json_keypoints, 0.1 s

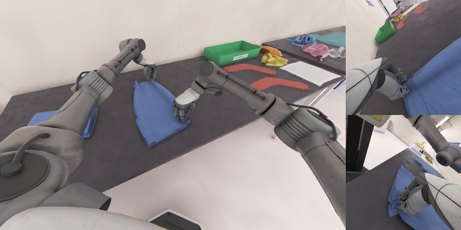R 540 131 26, -6 6 -100, -71 70 8, 0, tips 16 37 135, 25 52 135, 7 52 136, -11 52 131. L 814 435 26, -4 3 -100, -80 59 5, 3, tips 17 -40 134, 25 -60 137, 4 -59 136, -11 -52 132. Base. Head 20 46. Camera 132 29 485, 65 24 -72, 34 -94 0
{"right": {"points": [547.5, 124.7, 145.3, 547.3, 124.4, 24.9, 533.2, 138.5, 26.5], "thumb": [16.3, 37.3, 135.0], "index": [25.2, 52.1, 135.1], "middle": [7.1, 52.0, 135.5], "ring": [-10.9, 51.7, 131.0]}, "left": {"points": [819.2, 431.6, 145.5, 804.8, 442.3, 26.3, 823.7, 428.4, 25.1], "thumb": [16.8, -39.9, 134.3], "index": [25.1, -60.2, 136.7], "middle": [4.1, -59.0, 136.0], "ring": [-11.2, -51.7, 131.6]}, "base": [0.0, 0.0, 0.000], "head": [0.350, 0.800]}

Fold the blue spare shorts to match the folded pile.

{"right": {"points": [547.4, 123.3, 141.2, 546.8, 123.9, 20.8, 532.6, 137.9, 22.6], "thumb": [15.3, 41.3, 132.0], "index": [25.1, 64.1, 135.1], "middle": [7.1, 69.0, 136.5], "ring": [-11.9, 70.7, 133.0]}, "left": {"points": [820.9, 430.9, 143.9, 806.3, 441.0, 24.7, 822.4, 429.2, 23.5], "thumb": [15.8, -39.9, 131.3], "index": [25.1, -68.2, 135.7], "middle": [6.1, -70.0, 135.0], "ring": [-11.2, -74.7, 133.6]}, "base": [0.0, -0.1, 0.000]}
